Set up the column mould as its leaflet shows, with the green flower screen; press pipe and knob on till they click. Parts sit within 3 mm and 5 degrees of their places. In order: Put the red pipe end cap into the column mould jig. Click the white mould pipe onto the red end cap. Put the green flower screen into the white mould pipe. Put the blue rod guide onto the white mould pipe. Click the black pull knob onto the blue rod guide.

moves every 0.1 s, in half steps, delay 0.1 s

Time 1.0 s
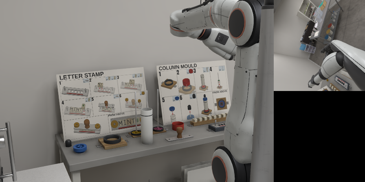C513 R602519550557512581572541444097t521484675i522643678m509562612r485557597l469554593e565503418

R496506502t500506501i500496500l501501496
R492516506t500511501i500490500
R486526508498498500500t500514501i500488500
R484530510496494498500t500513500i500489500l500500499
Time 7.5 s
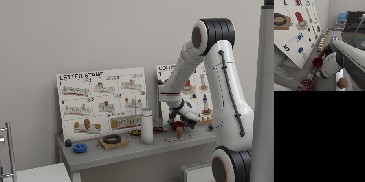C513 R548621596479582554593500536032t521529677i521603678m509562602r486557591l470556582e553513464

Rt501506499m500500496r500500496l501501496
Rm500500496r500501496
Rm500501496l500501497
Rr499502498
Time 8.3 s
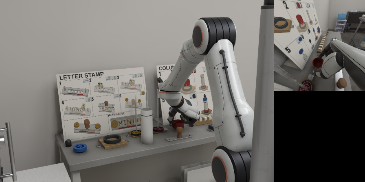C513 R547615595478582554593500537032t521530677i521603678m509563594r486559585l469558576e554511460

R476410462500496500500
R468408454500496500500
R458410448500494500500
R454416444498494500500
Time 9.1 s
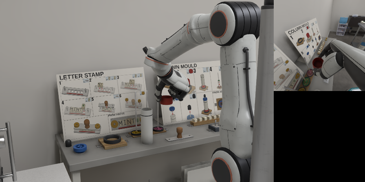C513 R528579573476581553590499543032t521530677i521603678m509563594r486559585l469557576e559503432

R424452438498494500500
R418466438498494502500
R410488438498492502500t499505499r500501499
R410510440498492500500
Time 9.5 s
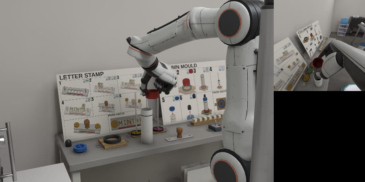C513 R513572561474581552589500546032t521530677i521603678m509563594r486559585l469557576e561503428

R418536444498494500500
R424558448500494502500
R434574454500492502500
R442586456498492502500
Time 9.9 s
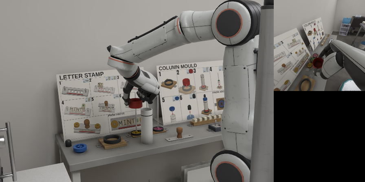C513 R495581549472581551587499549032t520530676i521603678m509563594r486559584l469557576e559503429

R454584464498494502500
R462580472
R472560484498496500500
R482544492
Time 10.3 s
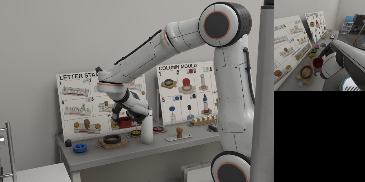C513 R484599542470582550585499552032t520530676i521603678m509563594r486559584l469557576e551504434

R490528500
R494518504
hold
R500500500
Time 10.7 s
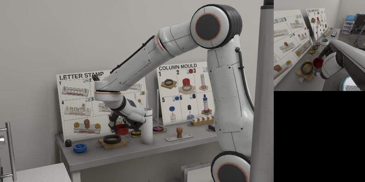C513 R482604543470582549585500553032t520530676i521603678m509563594r486559584l469557576e548505436

Rt502505499i501494499
hold
hold
hold
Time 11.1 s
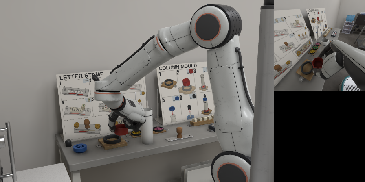C513 R482604543470582549585500553032t521529676i522603678m509563594r486559584l469557576e548505436

R496504508
R488510518
R478516528
R472520534
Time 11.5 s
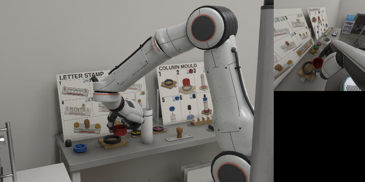C513 R480606546470582549585500553032t521529676i522603678m509563594r486559584l469557576e544506439

R470522536
R472522536
R474518532
R480516526
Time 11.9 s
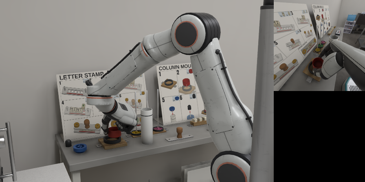C513 R474611553470582549585500553032t521529676i522603678m509563594r486559584l469557576e537509445

R488514514
R498516504
R502514500
R502514498
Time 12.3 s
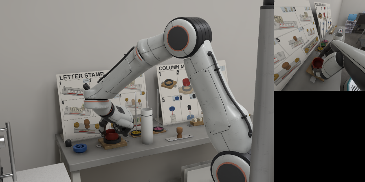C513 R471615556470582549585500553032t521529676i522603678m509563594r486559584l469557576e533512449

R502514498
R502512498
R500508500
hold
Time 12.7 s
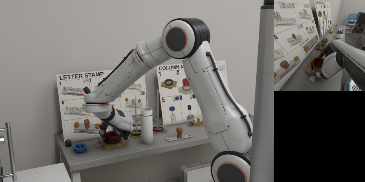C513 R471617556470582549585500553032t522530676i522603678m509563594r486559584l469557576e532512449

Rt499505500
hold
Rt499504500i500496500
R502500500t500501500i500498500
Rt500499500i500501500
R502500500t500498500
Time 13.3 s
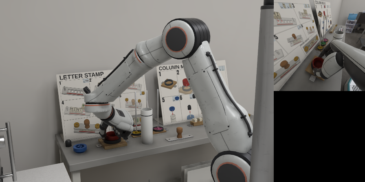C513 R471617556470582549585500553032t521530677i521604678m509563594r486559584l469557576e532512449

R502498498t500498500i500502500
R504488496t500497500i500503500
R508474490t500495500i500505500m500500502r500499502l500500501
R514450480t500495500m500499506r500499503l500499502
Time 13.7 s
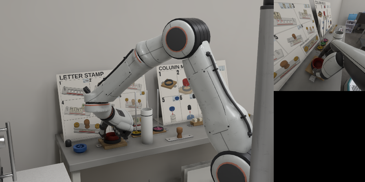C513 R471616556470582549585500553037t521527677i521607678m509563594r486559584l469557576e533511448

R522432468500504500500m500499508
R528420460500506500500i500501500m500500507r500500503l500500502
R536418454498506500500m500500504r500500503l501500502
R546418454498506500500m500500503r500500503l501500502
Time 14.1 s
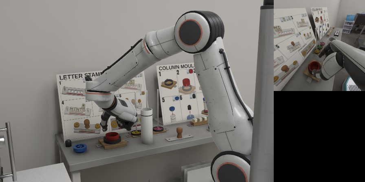C513 R475603550471582550586500551042t521523677i521610678m509562603r486558587l469557578e541507442

R556420458498508500500t500501500i500499500r500500503l501500502
R570428470498508498500r500500503l500500502
R582436482498508498500r500500503l500500502
R592448496498508500500r500499502l500500502
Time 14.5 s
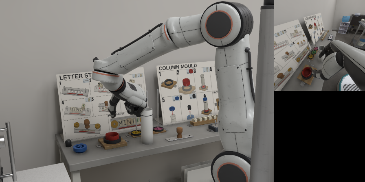C513 R487587541473582550588500547041t522523677i521610678m509562605r486558591l469557581e555504431

R590458508500508500500l501500502
R584468516500506498500r500499501
R570480518500506498500l501499501
R550496520
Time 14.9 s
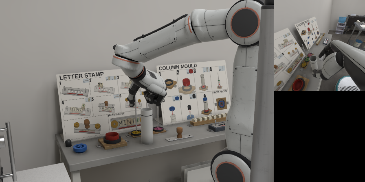C513 R508577542475582551590501543041t522523677i521609678m509562605r486557594l470556584e567503421

R528506520l500499501
R512510516500502498500
R504510512
hold
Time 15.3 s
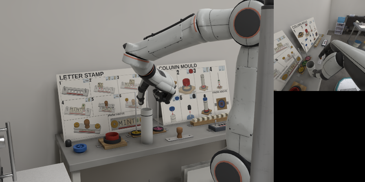C513 R513578546476583551591501542041t522523677i521609678m509562605r486557594l470555585e566503421

hold
hold
hold
R500508506
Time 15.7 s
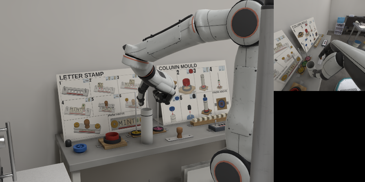C513 R513578547477583551591500541041t522523677i521609678m509562605r486557594l470555585e566503422

R498516512
R494526520
R492534526
R492534526
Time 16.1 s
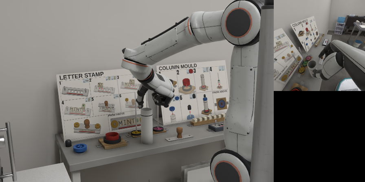C513 R512584551477583551591500541041t522523677i521609678m509562605r486557594l470555585e562503426

R492530524
R492526522
R492526522t500503500i500497500
R494520516t500506500i500495500
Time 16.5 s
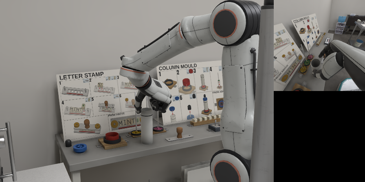C513 R510590556477583551591500541040t522524677i521609678m509562605r486557594l470555585e558503430

R496514510i500495500
Rt500503500
Rt500506499i500494499m500500497r500500497l501501498
Rt500501500i500498500m500501500r499500500l501500500
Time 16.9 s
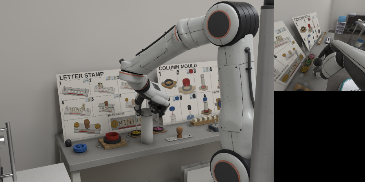C513 R509592558477583551591500541031t521530676i522603678m509561605r486557593l470555584e556504433

R502500500t500499500i499500500m500500501r500500501
Rt500501500i500499500l500500501
Rt500504500i500496500m500500501
hold
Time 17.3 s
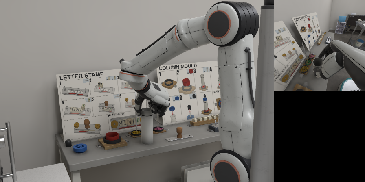C513 R509593558477583551591500541029t522531676i522602678m509561605r486557594l470555585e556504433

Rt500499500i500496500
Rt500502500m500500499r500500499
Rt500507499i500494499m500500496r500500496l500500497
Rt501512498i501491498m500499495l501500496
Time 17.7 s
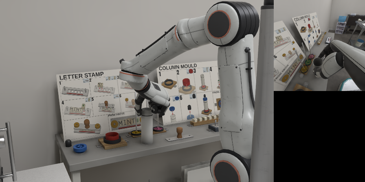C513 R509593558477583551591500541027t522532677i522599678m509561605r486557593l470556584e556504433

Rm500500495r500500496l501501496
Rt501512498i501489498m500500495r500500496l501501496
Rm500500496r500500496
Rm500500496r500501496l501501497
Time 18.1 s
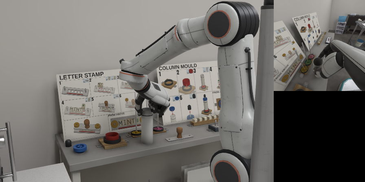C513 R509593558477583551591500541025t522534676i522599678m509561598r486557588l470557579e556504433

R500496498m500500496r500501496l500501497
R500486498m500500496r499501496l500501497
R496470500m500501496r499501496l500501497
R486446500500496500500
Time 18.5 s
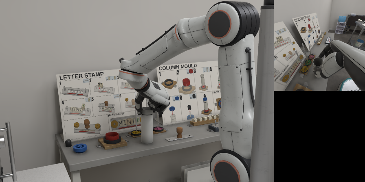C513 R509590558477583551591500541025t522534676i521599678m509562592r486558582l469558574e556504433

R470430498500492500500t500511498m500502498r500502498l500501498
R446434496500490500500
R424446498500488500500
R406462498500486500500t501511498m500501499r499502499
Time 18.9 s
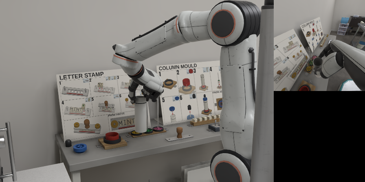C513 R500577557474583550589500547026t521534676i521599678m509564590r486560580l469559573e557503431

R402474496500486502500
R412488496500488502500
R428498496500490502500
R444506498500490502500
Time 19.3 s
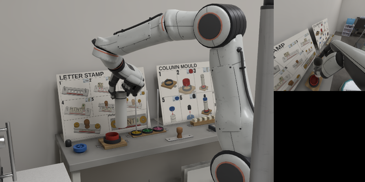C513 R478573556470583547584500555027t521534676i521599678m509564589r485561580l469559573e548505438

R462512498
R476516498502496502500
R488516498
R496514498
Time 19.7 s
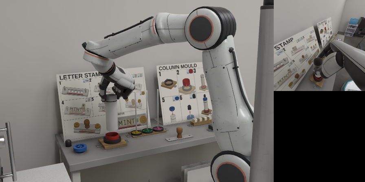C513 R472577556468583546582500557027t521534676i521599678m509564589r485561580l469559573e545506440

R500510500
hold
R502500498
hold
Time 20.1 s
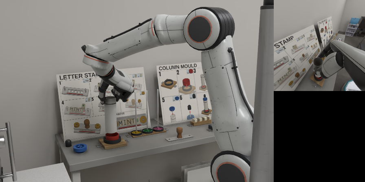C513 R471578556468582546582500557027t521534676i521599678m509564589r485561580l469559573e545506440

hold
hold
hold
hold
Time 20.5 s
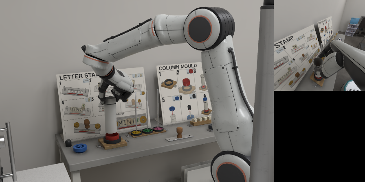C513 R471578556468582546582500557027t521534676i521599678m509564589r485561580l469559573e545506440

R504498500
hold
hold
hold
hold
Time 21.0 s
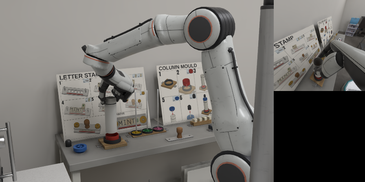C513 R471578556468583546582500557027t521534676i521599678m509564589r485561580l469559573e545506440

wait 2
R506506500
R508514500
R506516500
R502514498
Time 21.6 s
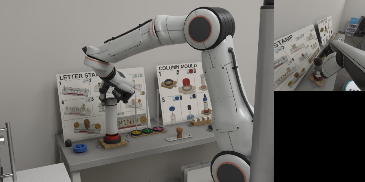C513 R472581556468583546582500557027t521534676i521599678m509564589r485561580l469559573e545506440

R502512498
R502512498
hold
hold
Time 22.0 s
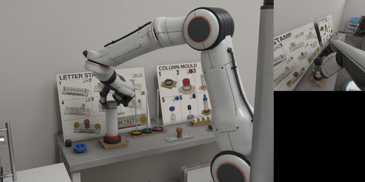C513 R472583556468582546582500557027t521534676i521599678m509564589r485561580l469559573e544506440

hold
R502506500t502514497i502486497m500499501
R500514500t503525494i503476494m500499502r500500501l501499501
R500518500t504533490i505468490m500499501l501500501
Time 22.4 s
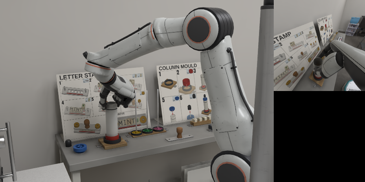C513 R472585556468583546582500557025t521534676i521599678m509564590r485561580l469559573e544507441

R500516498i505468490r500500499
R500514498498500500500t504533490i505467489m500501499l500500499
R502514498l500500499
R502516500498500498500r500501499
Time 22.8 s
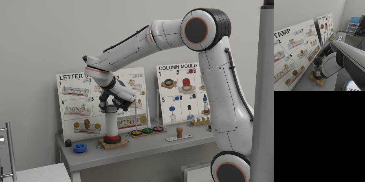C513 R471588556468583546582500557025t522535676i523599678m509564590r486561580l469559573e543507441

R502522500
R502526500496500498500
R502530500
R502528500496502498500
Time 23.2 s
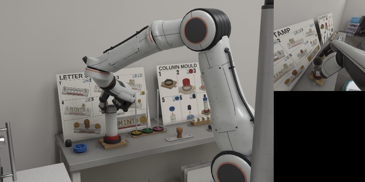C513 R472589556468583546582500558025t524534676i523598677m509564590r486561579l469559572e542507442

hold
hold
R502512502498500500500
R502500502500500500500t500526494i502476494
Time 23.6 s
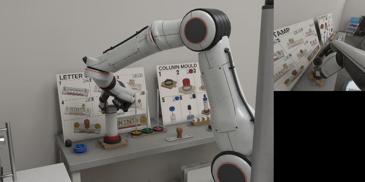C513 R472589556468583546582500557025t524534676i523598677m509564590r486561579l469559572e542507442

R500498502t500509498i500492498
R500498500t501500500i501500500
R502498500t501499500i501501500
R502498500500500502500t501498500i501501500
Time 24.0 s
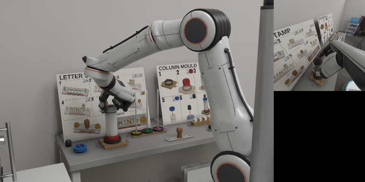C513 R472588556468583546582500557029t524532677i524600678m509564590r486561579l469559572e543507441

Rt500498500i500501500
R504496498t500494500i500505500m500499502r500499502l500499502
R506486496t499494500i499507500m500499507
R510474492t498496500i498505500m500497511r500497508l501498507
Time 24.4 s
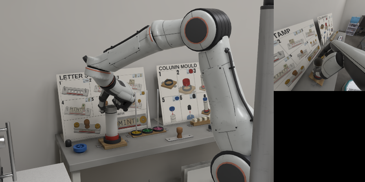C513 R472587556468583546582500557036t524527677i524605678m509563593r486560581l468558574e543507441

R522456492500504500500m500498510r500498505l501499504
R536446498500510500500m500500507r500496506l502497505
R554450516502514500500t499500500m500501504r500497505l501498504
R570464534502514500500m500500503l501498504
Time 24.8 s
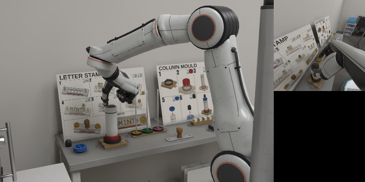C513 R477578555470582548584500554038t522525677i522607678m509562603r486556588l470555580e547506439

R582472544500516500500r500500503
R590470548500520500500t500503500i500498500r500502503l500501503
R590462546502520500500t500509500i499493500
R586458542502518500500t500512500i499489500
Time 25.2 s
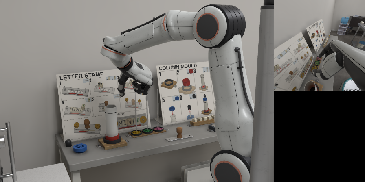C513 R495572565475582551591501543035t521527677i522606678m509561605r486556593l470555584e550505439

R578462536502518500500t500512500i500489500
R566472534502516500500t500510500i501488500
R546488530502510498500t500506500i501492500
R526502526t501506498i501492498m500500499r500500499l501500499
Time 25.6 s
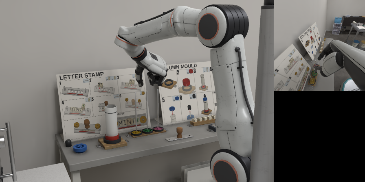C513 R511564574481582554595501532013t521542677i522591678m509561605r486557594l469556585e552505440

R512508518t500499500i500499500m500501500r499500500l501500500
R502508512t499502501i499498501r500500501
Rt499501501i499499501r500500501
Rt500502500
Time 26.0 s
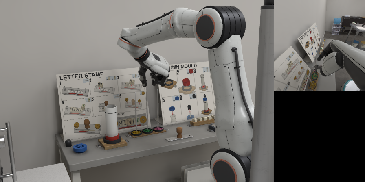C513 R513566578482582555595500531009t521544677i522588678m509562605r486557594l470556585e551506442

Rt500502500
R502500498
hold
hold
hold
